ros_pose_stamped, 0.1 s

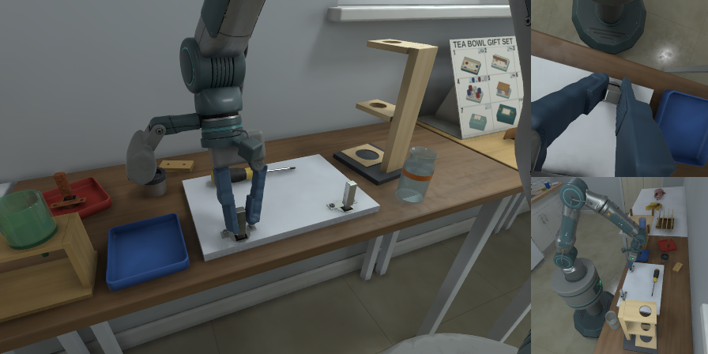R 430 64 55, -31 4 -95, 15 99 0, 16. Base. Camera 88 210 378, 73 -43 -53, -50 -86 1
pose: {position: {x: 0.4301, y: 0.0639, z: 0.0545}, orientation: {x: -0.072, y: -0.984, z: -0.011, w: 0.160}}
gripper: {position: 0.0159}
base: {forward: 0.0000, left: 0.0000, turn_left: 0.000}

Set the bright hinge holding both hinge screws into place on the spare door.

pose: {position: {x: 0.4299, y: 0.0636, z: 0.0520}, orientation: {x: -0.072, y: -0.984, z: -0.012, w: 0.160}}
gripper: {position: 0.0090}
base: {forward: 0.0001, left: -0.0001, turn_left: 0.000}
